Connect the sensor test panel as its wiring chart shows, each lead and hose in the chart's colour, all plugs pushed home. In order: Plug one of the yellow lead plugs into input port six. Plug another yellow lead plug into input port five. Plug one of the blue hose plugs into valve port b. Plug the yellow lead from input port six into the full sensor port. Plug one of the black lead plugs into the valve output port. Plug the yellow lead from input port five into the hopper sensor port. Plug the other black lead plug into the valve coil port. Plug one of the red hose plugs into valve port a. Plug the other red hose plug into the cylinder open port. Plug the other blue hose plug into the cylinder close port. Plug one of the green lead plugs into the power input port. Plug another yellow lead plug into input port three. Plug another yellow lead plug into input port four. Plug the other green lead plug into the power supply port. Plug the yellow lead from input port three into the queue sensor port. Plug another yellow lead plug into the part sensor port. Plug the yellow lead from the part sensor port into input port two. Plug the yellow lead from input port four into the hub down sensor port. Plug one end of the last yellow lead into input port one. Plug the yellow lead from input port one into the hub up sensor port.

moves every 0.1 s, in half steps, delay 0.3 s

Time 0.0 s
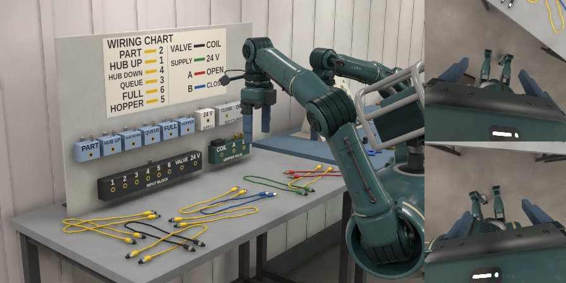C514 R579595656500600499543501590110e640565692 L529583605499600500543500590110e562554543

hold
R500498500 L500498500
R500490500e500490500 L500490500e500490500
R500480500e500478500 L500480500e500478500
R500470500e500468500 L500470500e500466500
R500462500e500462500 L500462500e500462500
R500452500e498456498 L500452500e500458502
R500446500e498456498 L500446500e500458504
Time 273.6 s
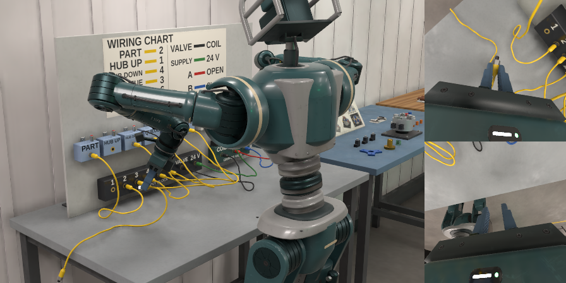C514 R557605741519597482568500574027e619564756 L447639671455588513528500596012e434554610

L417540589500524498500
L421546571
L449552542
L476550517
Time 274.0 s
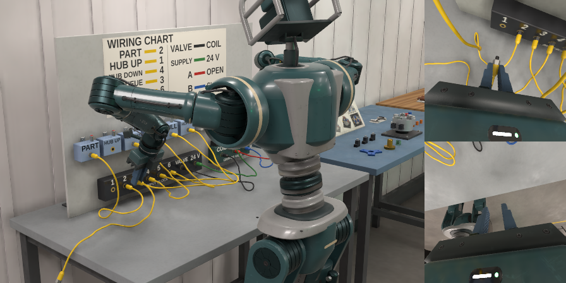C514 R556605741519597483568500574027e619564756 L434643693466589530567500574012e434559615

L494534503
hold
hold
L498500498
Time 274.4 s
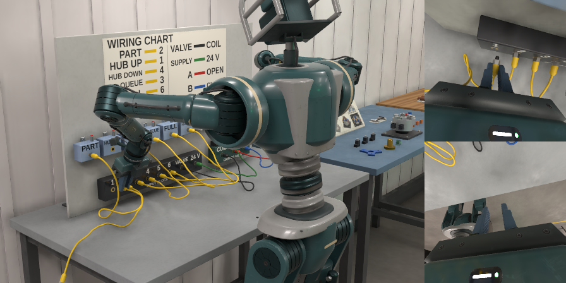C514 R556605741519597483568500574027e619564756 L425653701466589531568500573012e435566621

hold
hold
hold
hold
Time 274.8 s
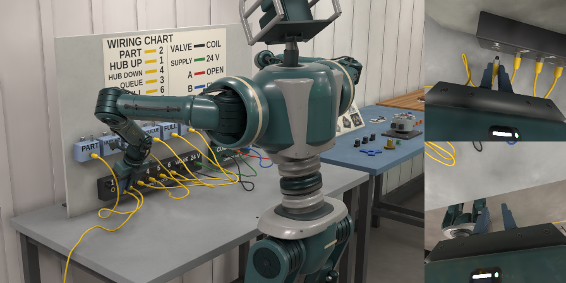C514 R557605741519597482568500574027e619564756 L425654701466589531568500574012e435566621

hold
hold
hold
hold
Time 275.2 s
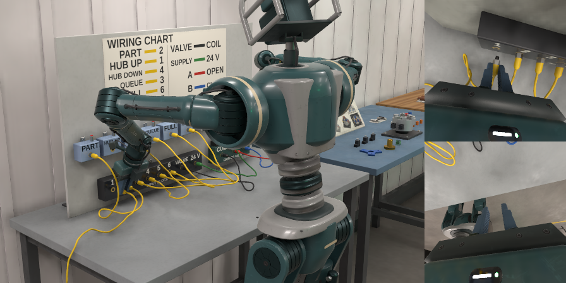C514 R557605741519597482568500574027e619564756 L425654701466589531568500574012e435566621

hold
hold
hold
hold
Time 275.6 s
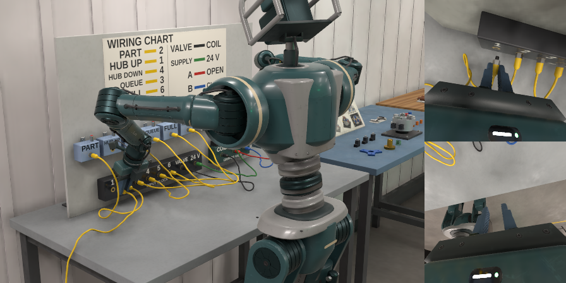C514 R557605741519597482568500574027e619564756 L425654701466589531568500574012e435566621

hold
L490500503500498500500
L479500506500494500500
L479500508
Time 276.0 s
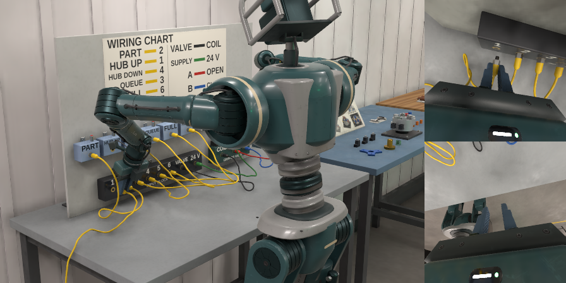C514 R557605741519597482568500574027e619564756 L425654701466589531568500574012e435566621

L487500507
L491500507
L493500507
L493500505
